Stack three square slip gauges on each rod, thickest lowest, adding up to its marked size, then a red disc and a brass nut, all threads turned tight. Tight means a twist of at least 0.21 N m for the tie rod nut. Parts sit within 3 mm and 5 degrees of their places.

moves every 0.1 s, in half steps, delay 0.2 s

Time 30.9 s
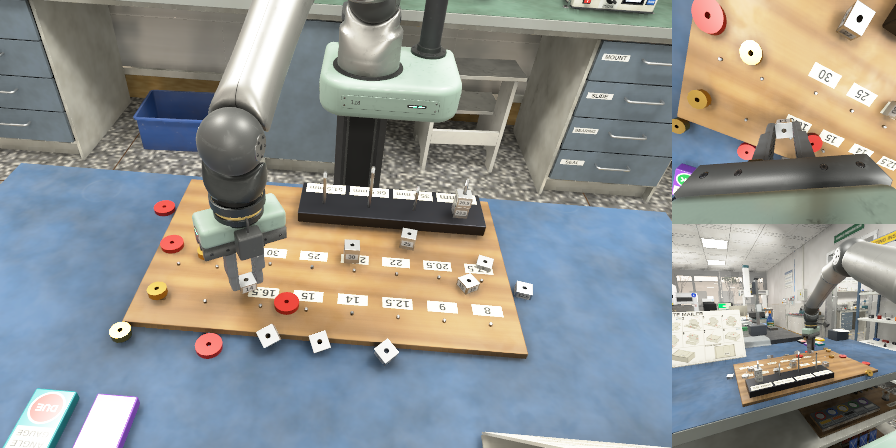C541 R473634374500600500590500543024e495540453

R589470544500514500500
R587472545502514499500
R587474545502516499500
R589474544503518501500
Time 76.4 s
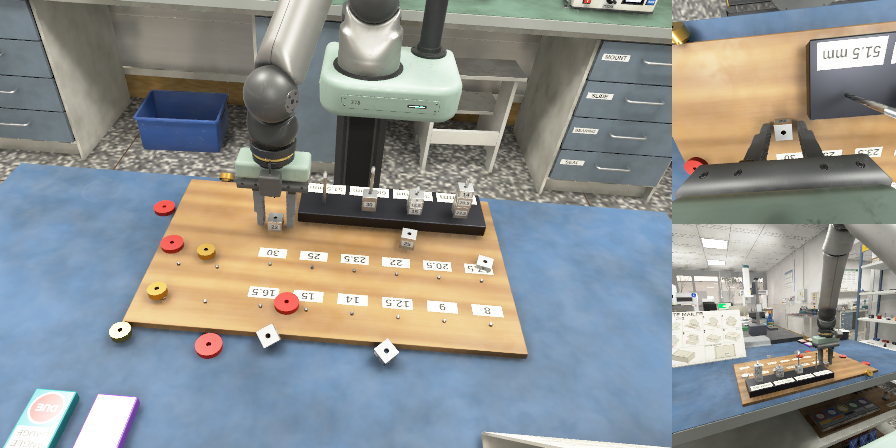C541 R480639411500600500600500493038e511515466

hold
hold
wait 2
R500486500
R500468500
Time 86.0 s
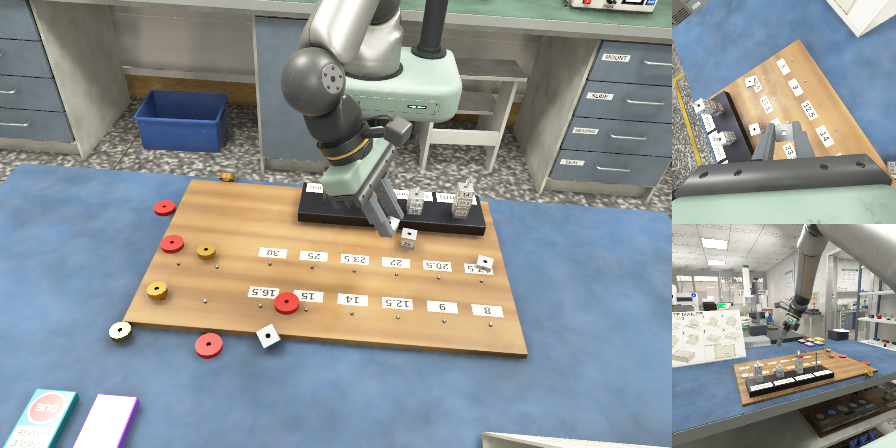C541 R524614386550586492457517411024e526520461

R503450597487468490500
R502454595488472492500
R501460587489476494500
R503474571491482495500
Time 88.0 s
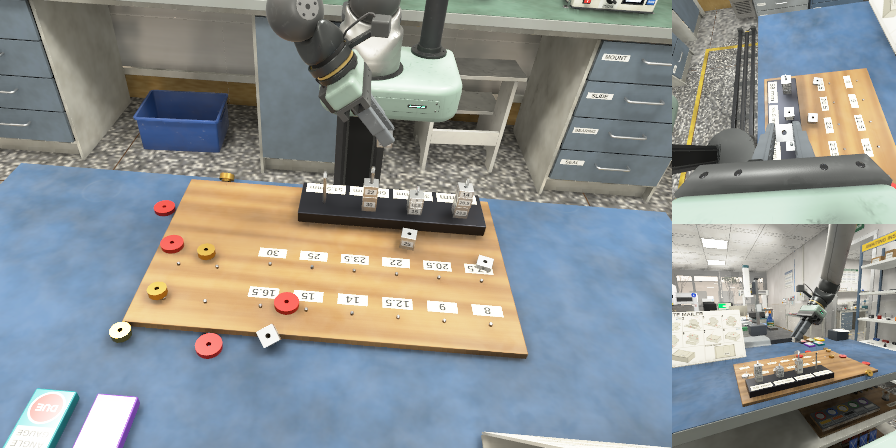C541 R524602421563578497492502400024e520499485

R489528494499500494500
R495518498
R498508501
hold
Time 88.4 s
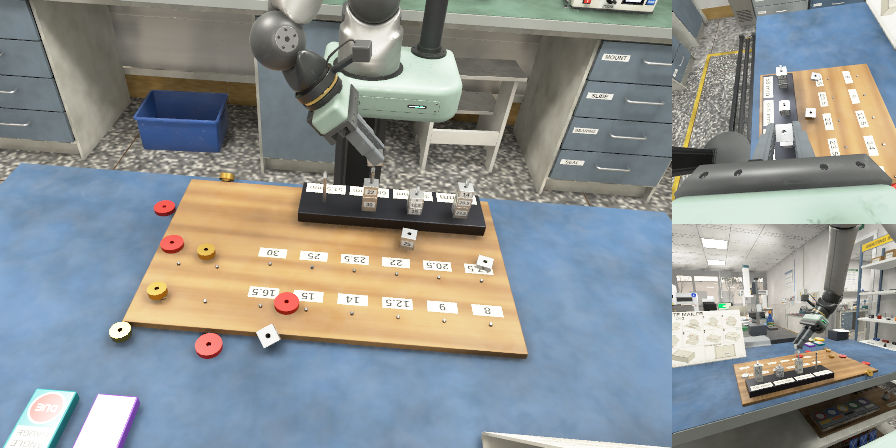C541 R521609419567574497493502400024e517504478

hold
hold
R500508500
R500516500
R499518498
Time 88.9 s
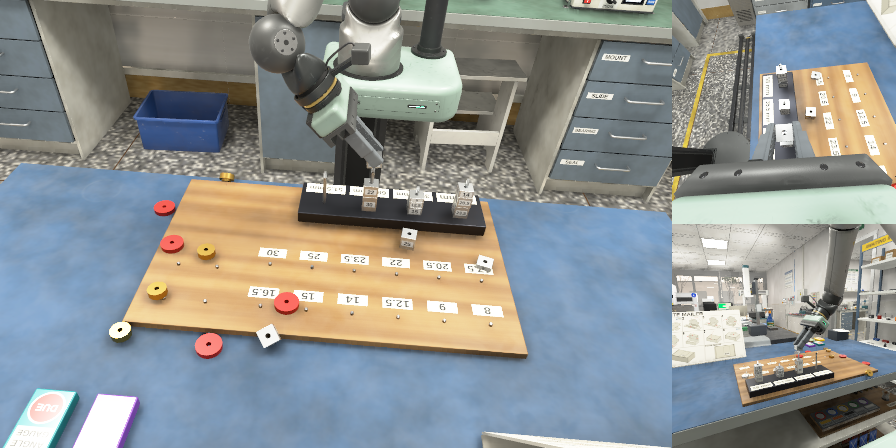C541 R521610419567574497493502400024e517504477

R499518498
R499520498
R499526498
R500530500497500503500
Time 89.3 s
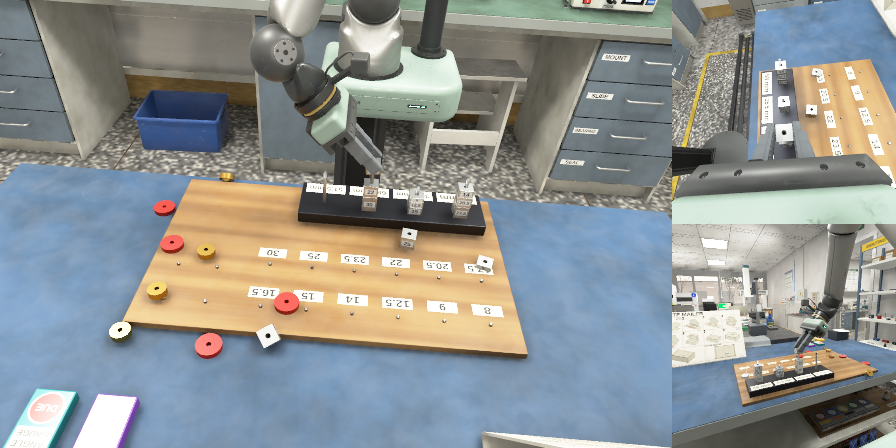C541 R521614419567574497493503400024e516506475

R500534500495500509500
R500518500
hold
hold
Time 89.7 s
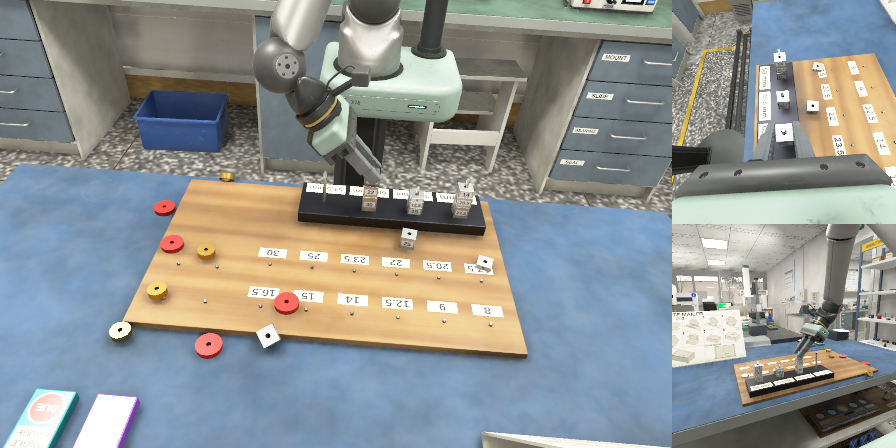C541 R521619419565576496493500400024e516508473

R500500500500500500514
hold
hold
hold
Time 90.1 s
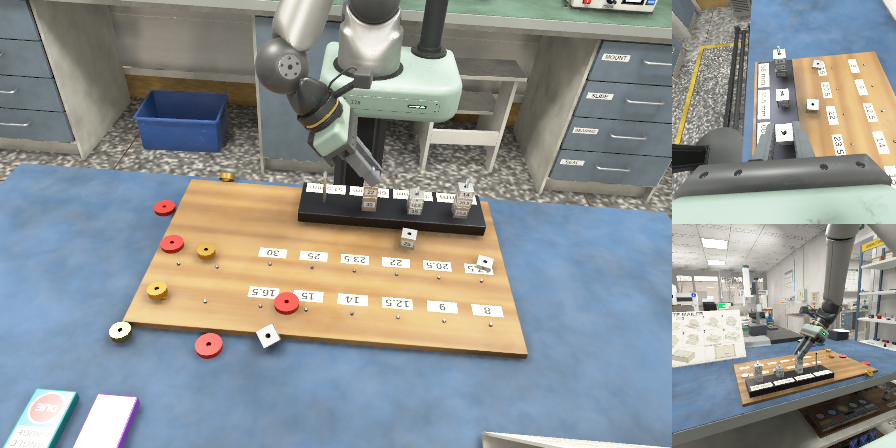C541 R521619419564576495493500400024e516508473

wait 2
R494492501
R487482501498498501500
R485468500491490508500
R488456497483478516500
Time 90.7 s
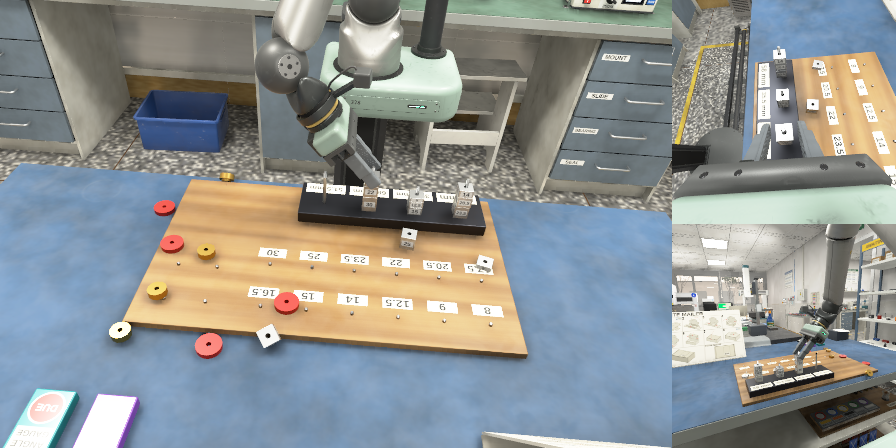C541 R520619419565576495493500400038e516507474

R499454487477466523500
R513462475473456529500
R532484464471444534500
R545508458471436539500
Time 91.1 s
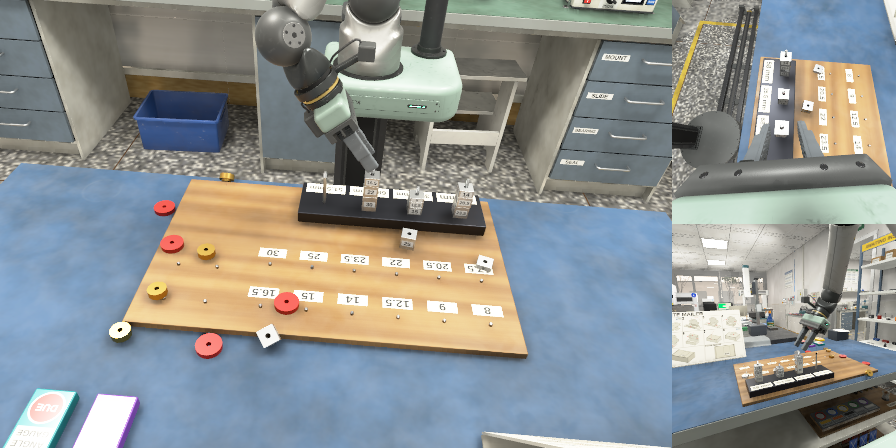C541 R518610418556582495509488401038e518502480

R550530459474430540500
R549540461478426540500
R541552465485426540500
R535562470488428538500
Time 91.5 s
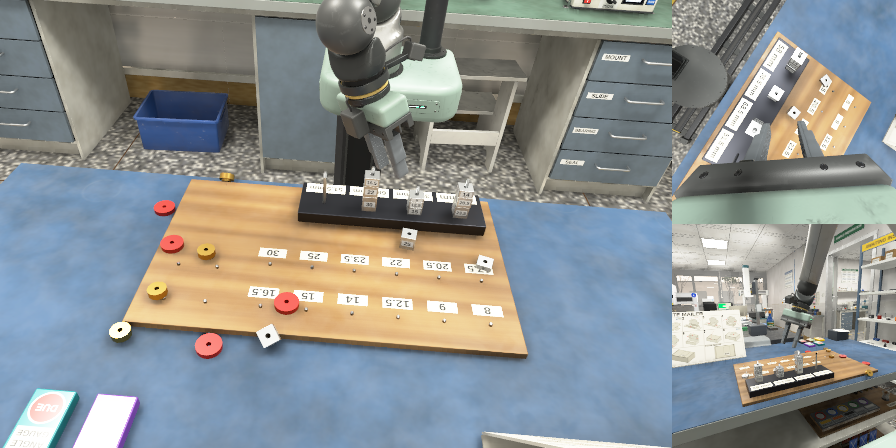C541 R527611410533594498558478422038e527502481

R522564480494438531500
R510560489497454523500
R502546495499476513500
R500530500
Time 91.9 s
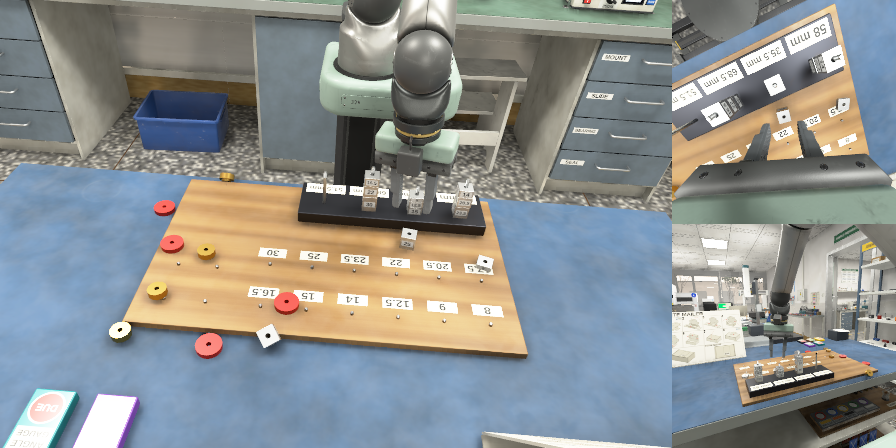C541 R534624403506600500594494465038e538508473

R498514501
hold
hold
R500508500
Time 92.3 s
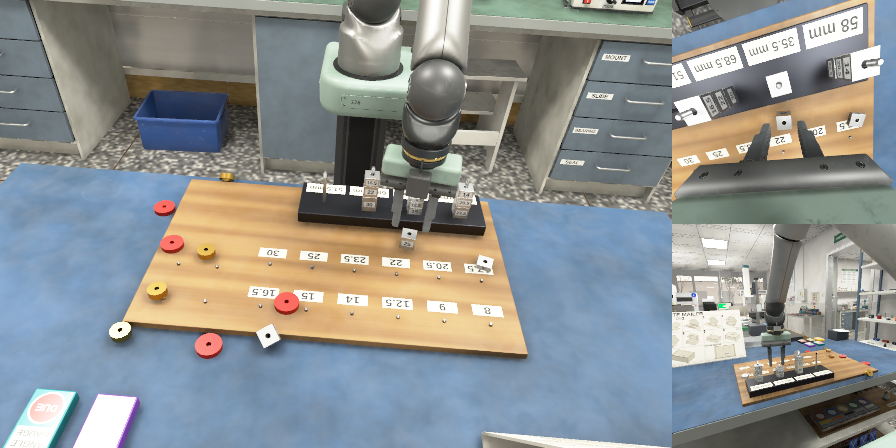C541 R535631403500600500597500476038e541512470

R500518500e510510493
R500526500e510514489
R501528502e503514488
R501524502
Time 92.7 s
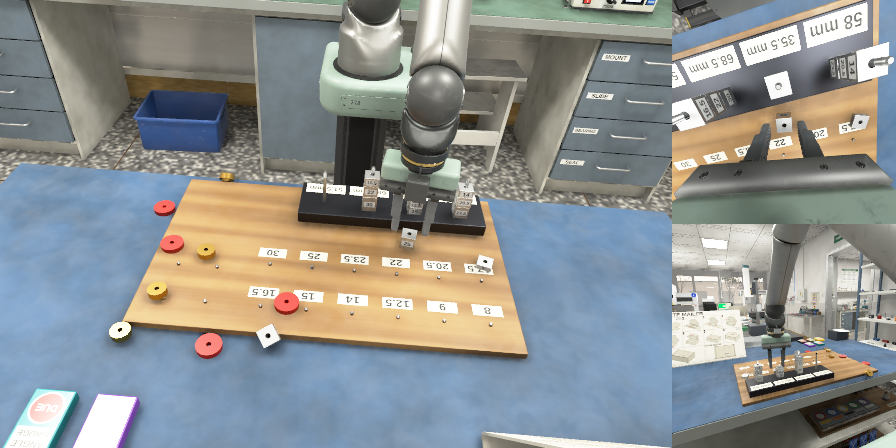C541 R535634403500600500597500475038e541513469

R500516500
hold
hold
R500500500
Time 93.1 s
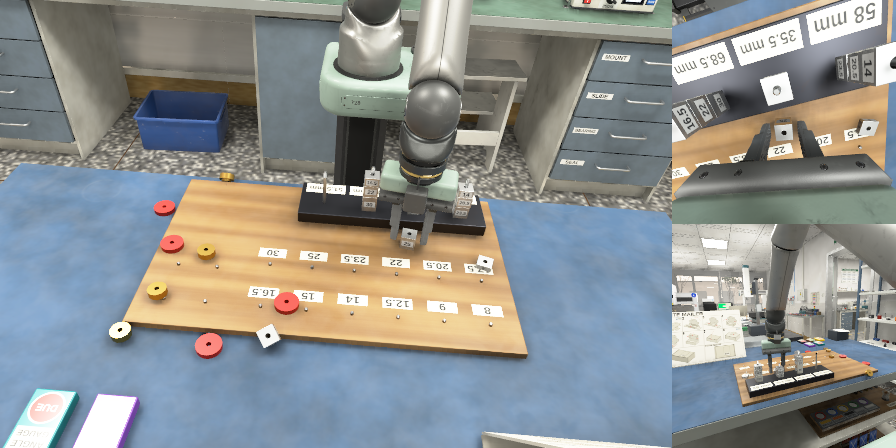C541 R535638403500600500597500475038e542516467

hold
R500500500500500500462
hold
hold
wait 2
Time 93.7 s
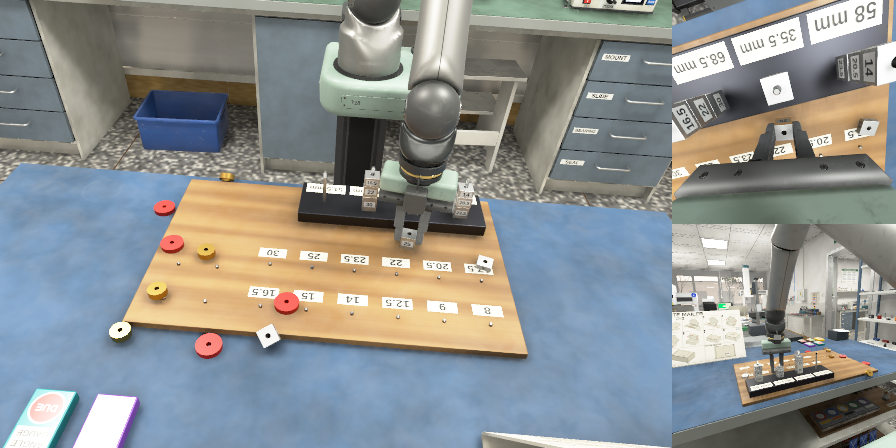C541 R535638403500600500597500475023e542516467

hold
R500486500
R498468501
R493444503501496502500
R484424509501494502500
R470416517500492500500
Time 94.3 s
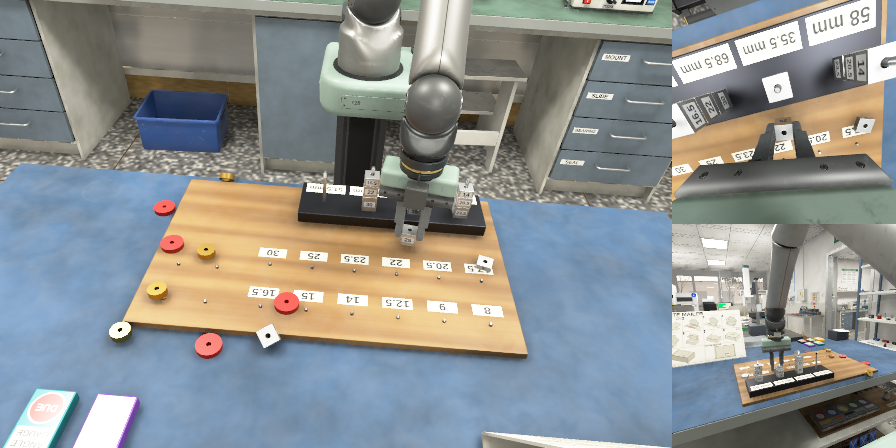C541 R535635403500600500597500475024e542514468

R454420525503492501500
R440430528503492501500
R434440533503490501500
R427448538503490501500
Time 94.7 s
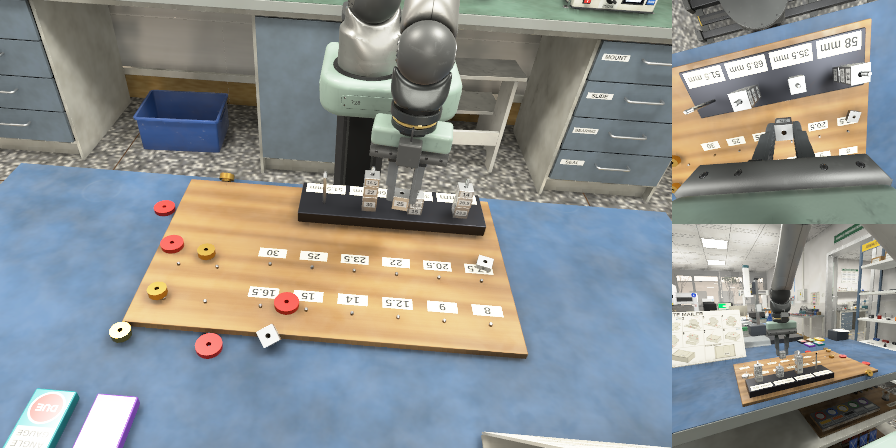C541 R528618406499600501598501481024e538505478

R424456540503490501500
R427464538501492502500
R435472535501494502500
R448486527503496501500
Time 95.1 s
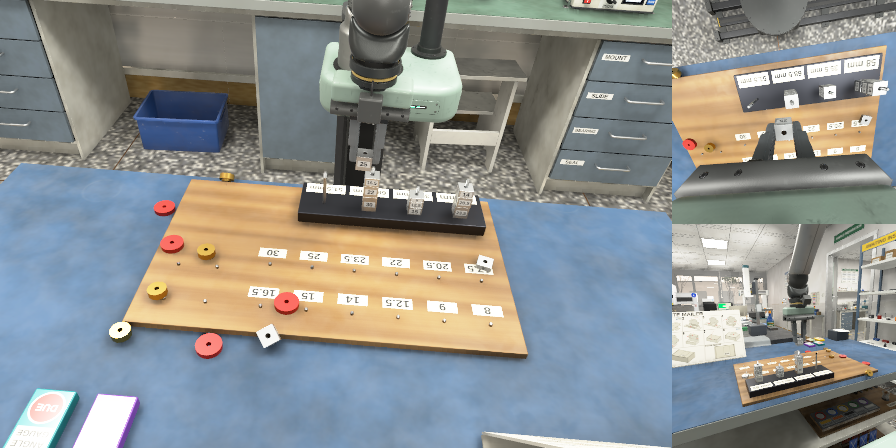C541 R512606414499600502599502488024e530498487

R462498519503496501500
R481508511
R495514504
hold
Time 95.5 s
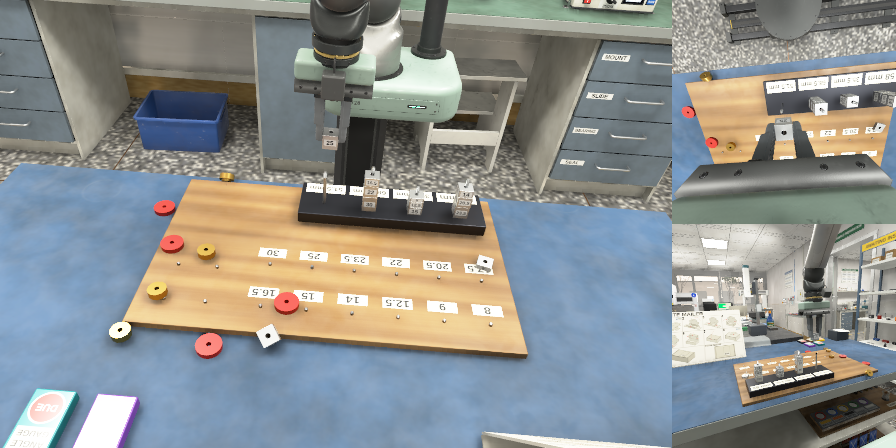C541 R500603421498600503600502492024e526495492

hold
R500500500
hold
hold
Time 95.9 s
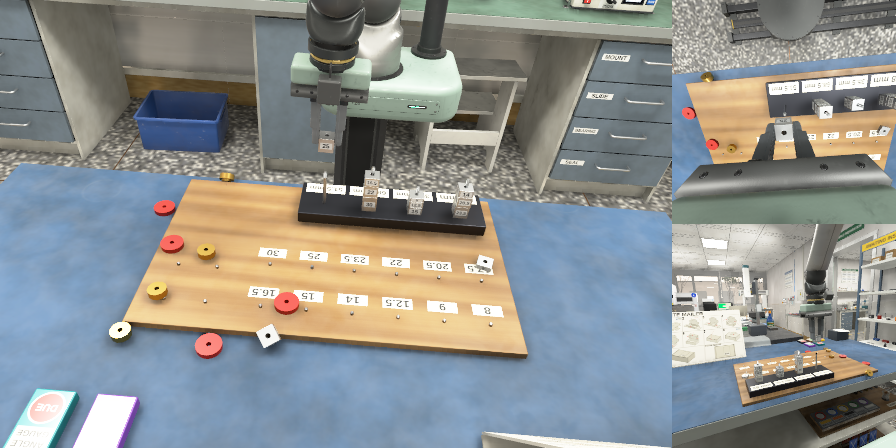C541 R500604421498600503600503493024e526496491

hold
hold
R500516500
R500532500
R499538498
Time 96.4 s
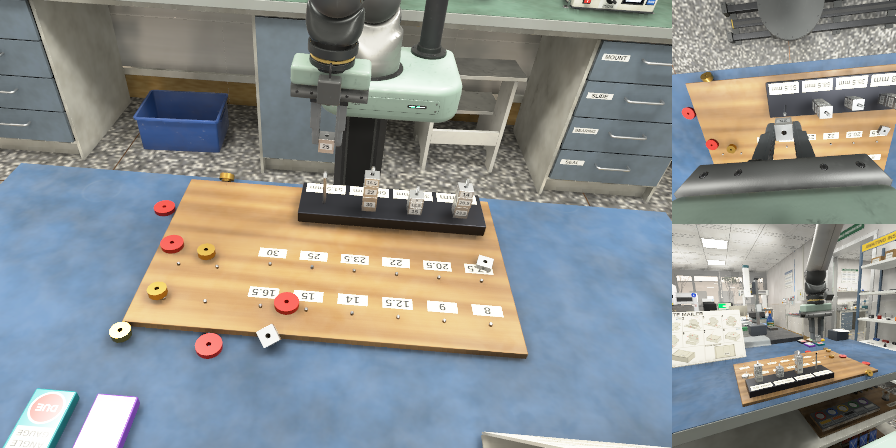C541 R500605421498600503600503492024e526496491

R500534500
R500526500
R500518500
R500514500
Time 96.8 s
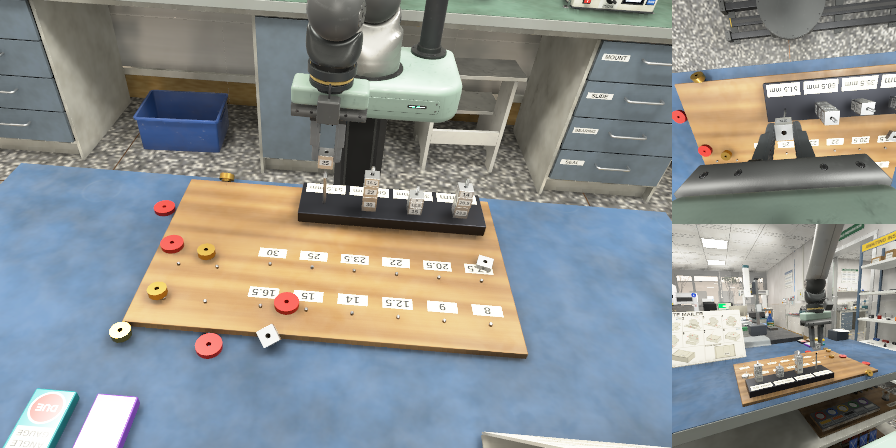C541 R500613421498600503600503493024e525498487

R500514500
R502514499
R502516499
R502522499
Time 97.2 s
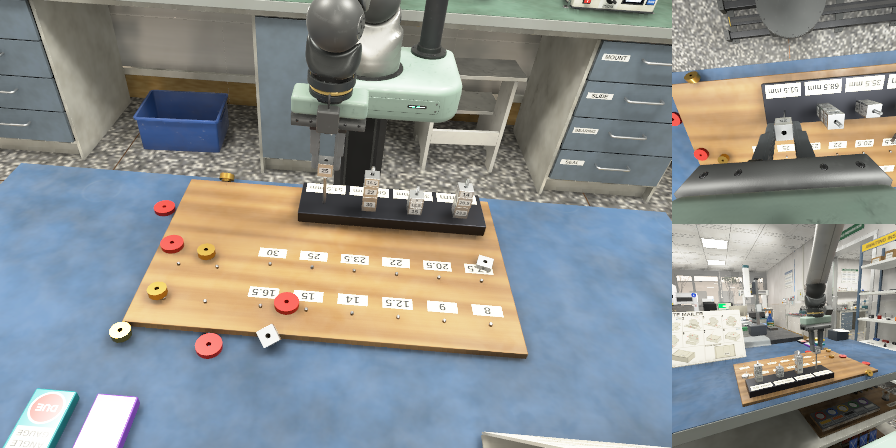C541 R500616421498600503600503492024e525499484

R499528498
R500534500497500499500
R500540500497500497500
R500540500497500497500
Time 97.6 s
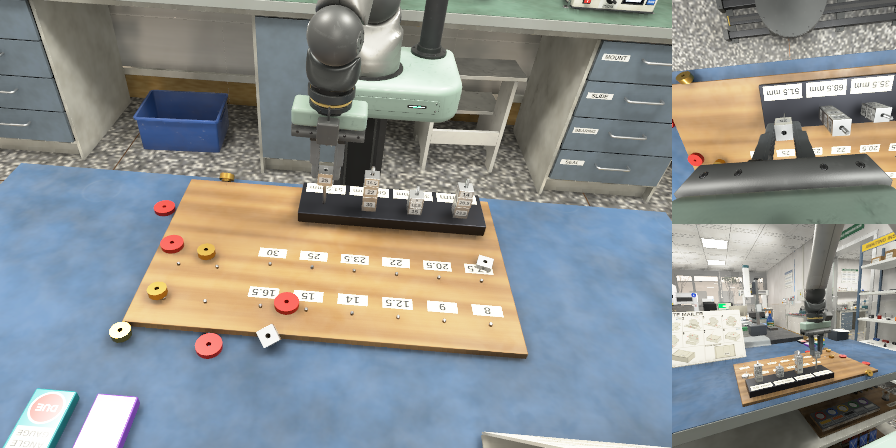C541 R500622421498600503600503493024e525501482

R500538500497500497500
R500530500
R498520501
R500510500
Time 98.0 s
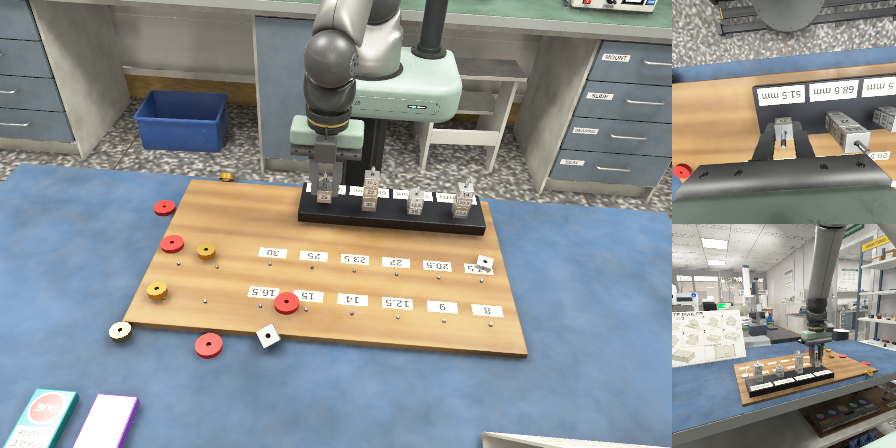C541 R500630421500600500600500492024e523504477

R500502500
hold
hold
R500500500500500500514
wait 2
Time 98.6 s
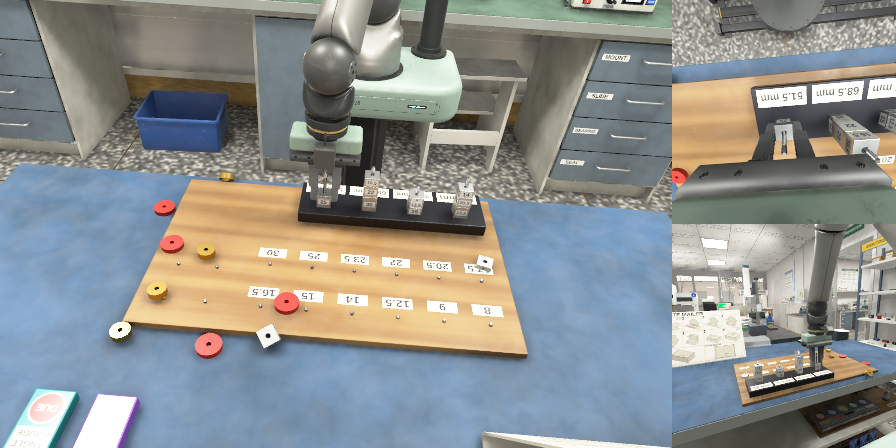C541 R500632421500600500600500492024e522505476

hold
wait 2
R500488500499502498500
R498478495499506498500
R490474476498524496500
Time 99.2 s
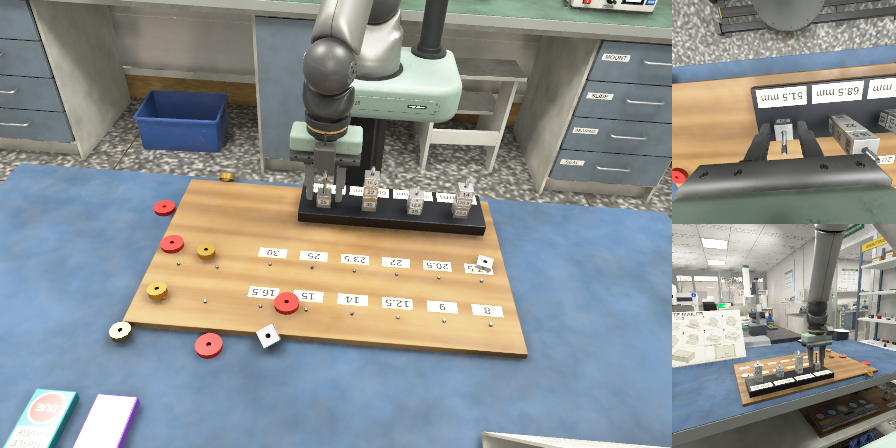C541 R500632421500600500600500492038e522505476

R481478452497546493500e502512484
R471486430496572486500
R468492416496590482500
R465496415499600478500
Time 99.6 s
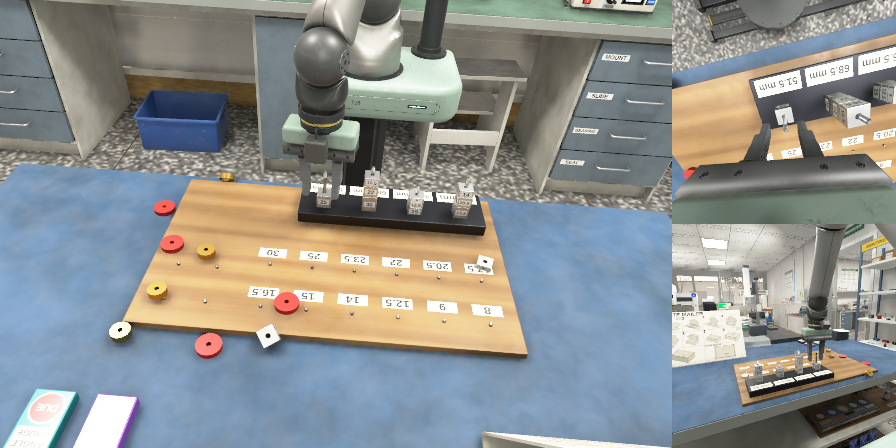C541 R497627416503600498596497473038e522505476

R467496419500602476500
R468498422504602474500
R469498424508600473500
R470498426511600469500
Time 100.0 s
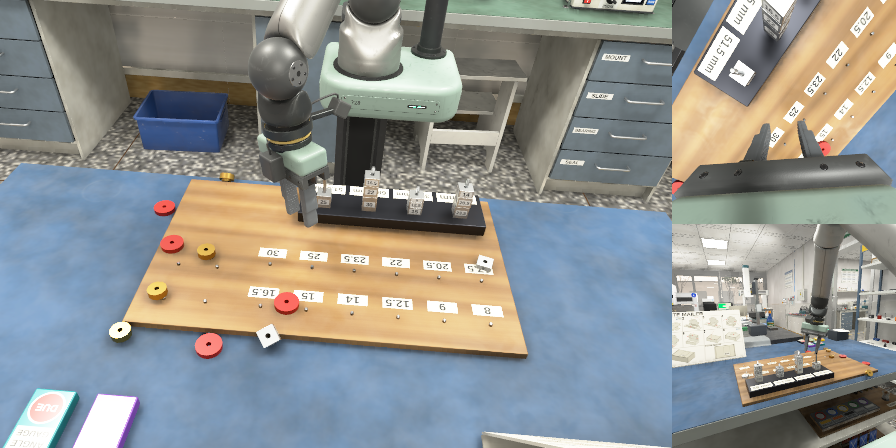C541 R490626397515598491552484416038e519515466

R471498423514600468500
R470498421518598466500
R469502420519596463500
R470506417521590463500
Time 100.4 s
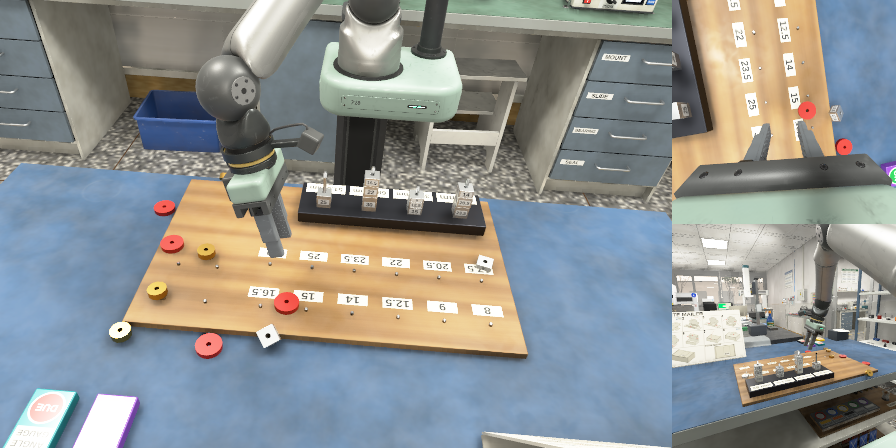C541 R483625380527595483475490404038e513527456

R475514417523582464500
R490526432520566471500
R501532452515546478500
R507528471506526489500
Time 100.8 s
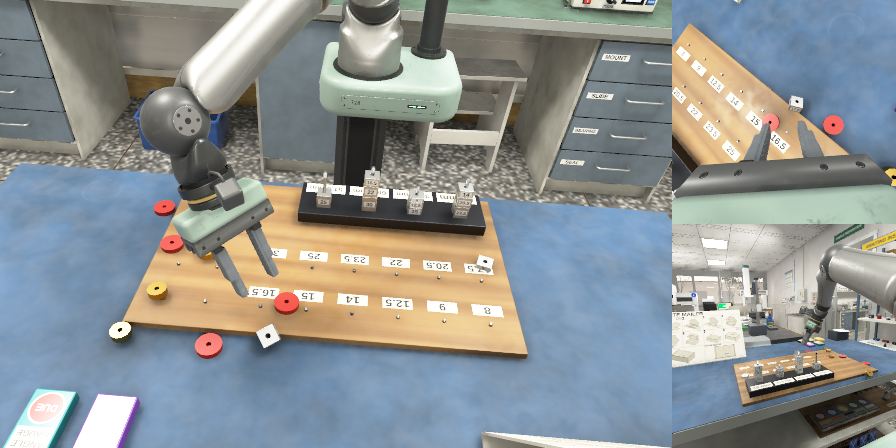C541 R477627362539589476421519442038e502547448

R507522486
R508510494
hold
R498502501500500500500
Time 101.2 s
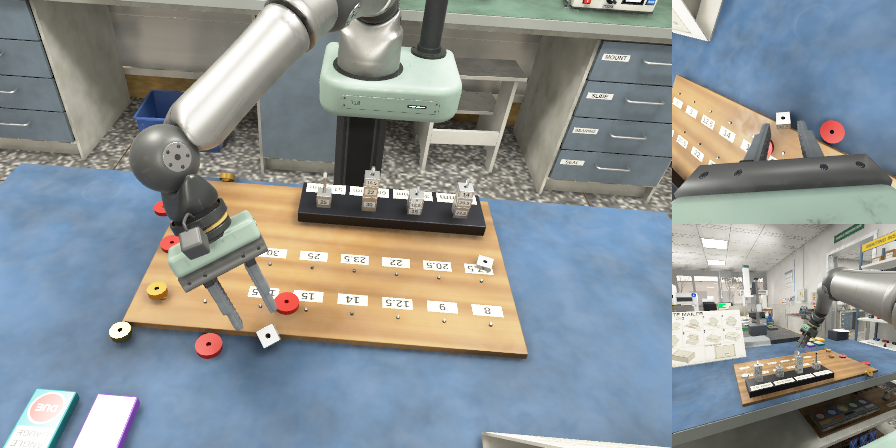C541 R478632355542587473413531462038e499557445

hold
R500500500
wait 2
R504510498502500499500
R508520494
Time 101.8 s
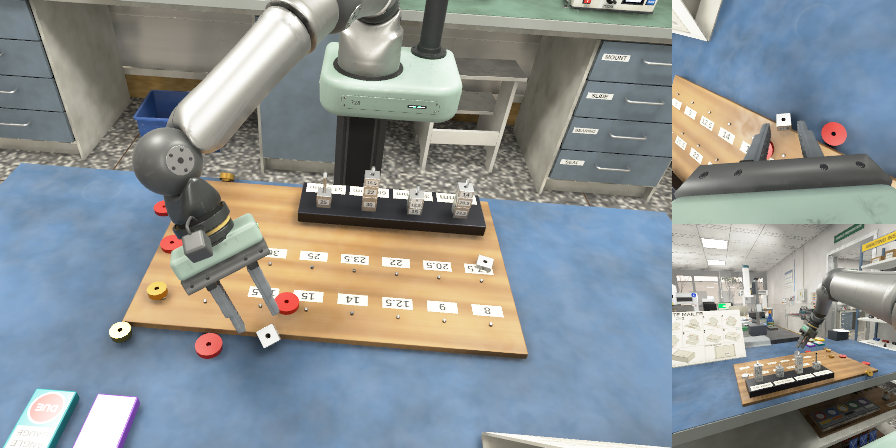C541 R479633355542587473413531462038e499558445

R514528492502500499500
R516528491
R512524493
R507516495
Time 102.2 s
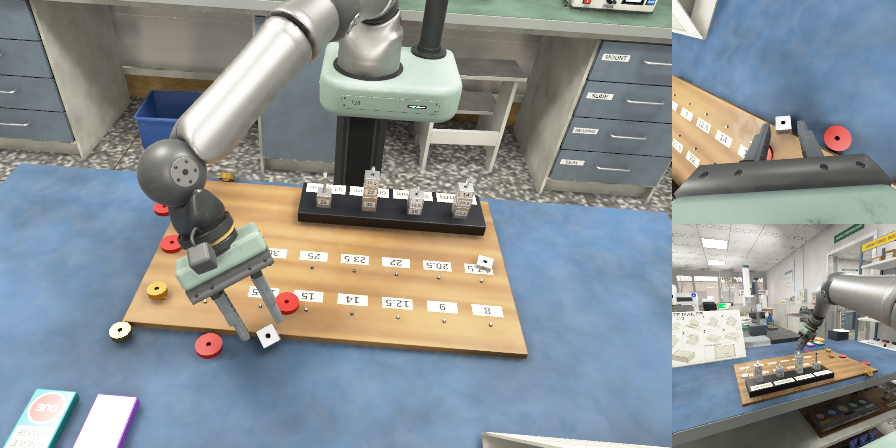C541 R480637354543587474413532463038e499561445

R504508498
hold
hold
hold
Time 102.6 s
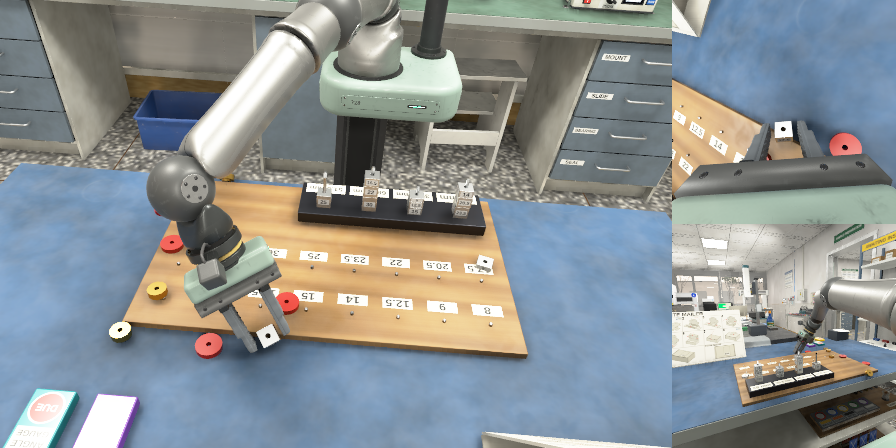C541 R482641353543587474413532463038e499564444

R500500500500500500462
hold
hold
hold
hold
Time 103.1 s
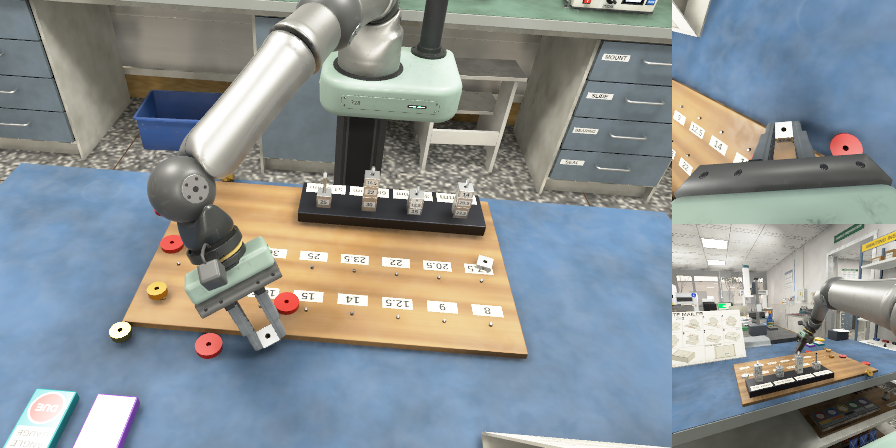C541 R482641353543587474413532463023e499564444

hold
R500486500
R501472506499498498500
R506458528497488497500e512450508
R514450553493478494500e520424515
R520448570490472493500
